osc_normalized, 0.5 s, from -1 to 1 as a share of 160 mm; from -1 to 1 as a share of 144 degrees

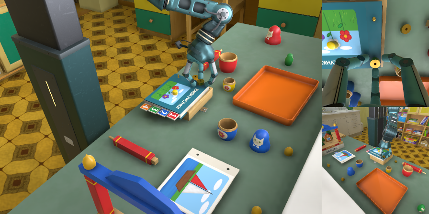R 218 -315 74, 0 0 -100, 86 -51 0, 36, tips 0 -26 152, 23 13 152, -23 13 153. Base. Camera -545 -761 670, 60 50 -63, 60 -80 -7

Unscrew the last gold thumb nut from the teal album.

[0.002, -0.004, 0.002, 0.003, 0.001, -0.308, 0.69, 0.000, 0.041, 0.006, -0.037, -0.027, 0.003, 0.044, -0.024, 0.000, 0.000, 0.000, 0.000]
